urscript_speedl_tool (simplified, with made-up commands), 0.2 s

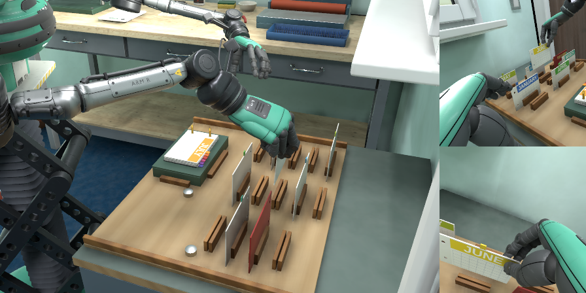R 107 415 679, 23 93 27, 91 -11 -40, 0, tips 15 43 124, 24 54 125, 5 55 125, -10 41 58, -21 40 53. L 64 443 1108, -11 78 -62, -59 45 67, 96, tips 15 12 123, 21 -106 124, 4 -106 125, -13 -107 122, -28 -104 102. Base. Camera 580, 0 52 86, 100 0 0

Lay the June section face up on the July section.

right: speedl(in_tool([0.059, -0.086, -0.081, 0.70, -0.12, 0.33]), a=5)
right: rq_move(255)
right: set_thumb([0.000, 0.000, 0.000])
right: set_index([0.000, 0.000, 0.000])
right: set_middle([0.000, 0.000, 0.000])
right: set_ring([0.000, 0.002, -0.005])
right: set_little([0.000, 0.000, 0.000])
left: speedl(in_tool([0.000, 0.000, 0.000, 0.00, 0.00, 0.00]), a=5)
left: rq_move(0)
left: set_thumb([0.000, 0.000, 0.000])
left: set_index([0.000, 0.000, 0.000])
left: set_middle([0.000, 0.000, 0.000])
left: set_ring([0.000, 0.000, 0.000])
left: set_little([0.000, 0.000, 0.000])
set_base([0.000, 0.000, 0.00])
